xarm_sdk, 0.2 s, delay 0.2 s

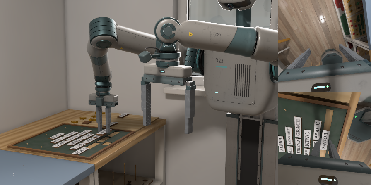R 266 -566 52, -1 0 -100, -26 97 0, 29. L 709 92 272, 0 0 -100, 0 -100 0, 128. Camera 1659 752 572, -77 -61 -18, -62 78 0
right.set_servo_cartesian([266.3, -566.3, 51.6, 180.0, -0.6, -165.0])
right.set_gripper_position(195)
left.set_servo_cartesian([709.3, 91.9, 272.1, -179.9, 0.1, 0.0])
left.set_gripper_position(850)

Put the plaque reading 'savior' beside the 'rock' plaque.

right.set_servo_cartesian([365.0, -537.0, 40.0, 180.1, -0.1, -165.0])
right.set_gripper_position(149)
left.set_servo_cartesian([709.3, 92.1, 272.0, -180.0, 0.1, 0.1])
